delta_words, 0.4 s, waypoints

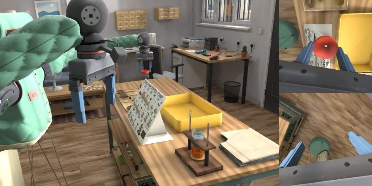R -110 222 565, 0 100 0, -45 0 -89, 110. L 19 416 1714, -1 100 0, 100 1 3, 56. Base. Camera 742, -1 32 95, 100 5 0

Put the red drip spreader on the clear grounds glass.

R down 1 near 1 L right 55 near 143 tipaway 0 close 10 B500500500
